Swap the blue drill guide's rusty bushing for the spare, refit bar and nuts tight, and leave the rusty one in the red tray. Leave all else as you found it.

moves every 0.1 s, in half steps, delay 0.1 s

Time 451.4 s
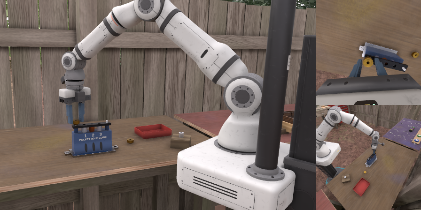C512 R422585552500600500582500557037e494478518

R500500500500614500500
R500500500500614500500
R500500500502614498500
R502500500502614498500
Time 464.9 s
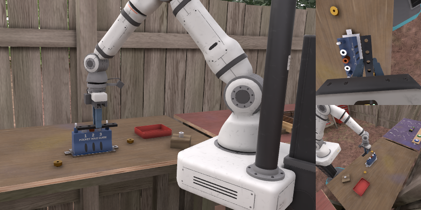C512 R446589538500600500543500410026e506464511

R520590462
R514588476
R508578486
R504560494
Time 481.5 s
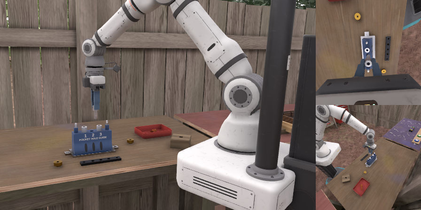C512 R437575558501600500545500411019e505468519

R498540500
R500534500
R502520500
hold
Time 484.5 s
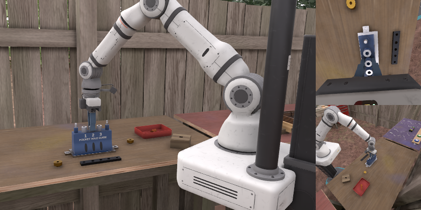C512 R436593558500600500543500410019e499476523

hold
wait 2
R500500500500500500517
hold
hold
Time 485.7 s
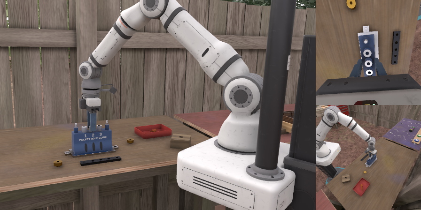C512 R436593558500600500543500410036e499476523

R502472498
R504450492
R510438480
R524442452
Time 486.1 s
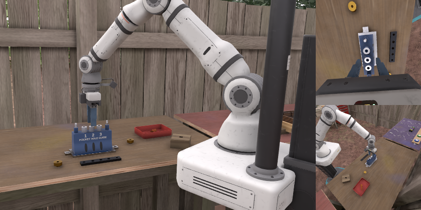C512 R437584556500600500543500410044e503470520

R536462428
R542496416
R542530418
R534562430
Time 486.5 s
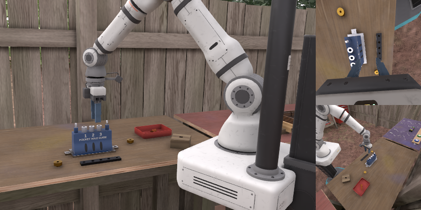C512 R445583540500600501543501410044e508462511

R526580446
R518584464
R510576480
R506558492
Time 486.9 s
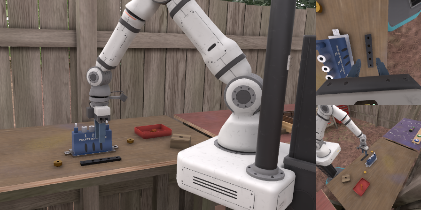C512 R449599531500600500543500410044e502467510

R502538498
R502518500
hold
hold
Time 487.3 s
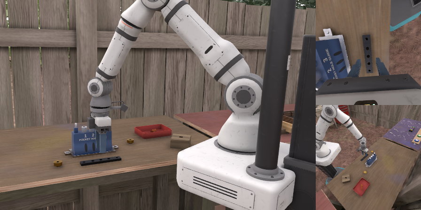C512 R449605531500600500543500410044e499470511

hold
hold
R500514500
R500530498
R500540498
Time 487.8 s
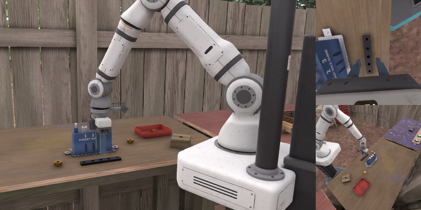C512 R449608531500600500543500410044e497472512

R500542500
R500534500
R500522500
R500510500
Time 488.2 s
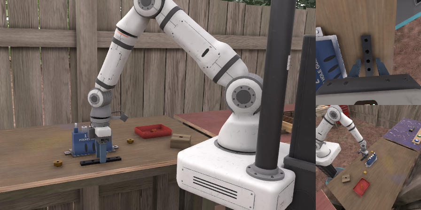C512 R449615531500600500543500410044e494476514

hold
hold
R500500500500500500468
hold
hold
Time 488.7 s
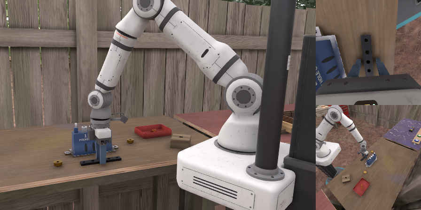C512 R449616531500600500543500410038e493477514

hold
hold
hold
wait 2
R500482500
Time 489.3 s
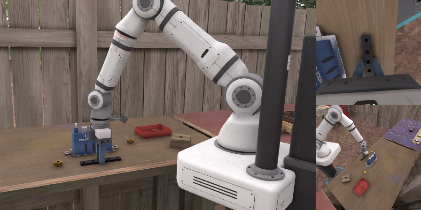C512 R449616531500600500543500410026e493477514

R500460500
R498434504
R496414510
R488400522
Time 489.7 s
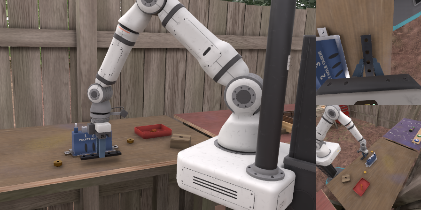C512 R449606532500600500543500410026e500469511

R482398536
R474406552
R468416564
R460436578
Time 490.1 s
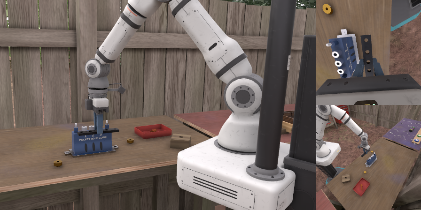C512 R445585540500600500543500410026e507463512

R456460584
R464496572
R476522550500500500500
R488530524
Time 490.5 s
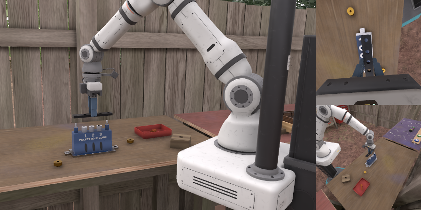C512 R437579556500600500543500410026e504469520

R496528508
R500516500
R502506498
hold
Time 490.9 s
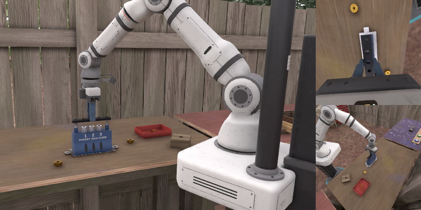C512 R436584558500600500543500410026e502471521

hold
hold
R500504500
R500508500
R500510500
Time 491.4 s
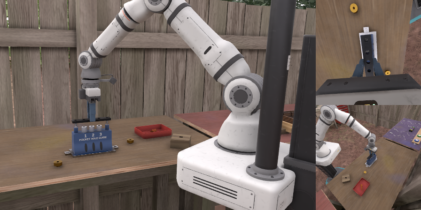C512 R436585558500600500543500410026e502472521

R500510500
R500510500
R500512500
R500512500
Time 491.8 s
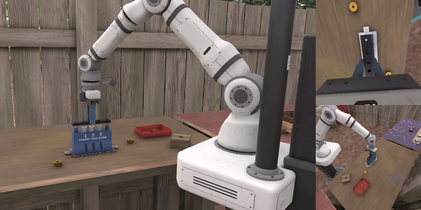C512 R436587558500600500543500410026e501473522

R502510500500498500500
R502516500
R502518500
R500500500500500500500
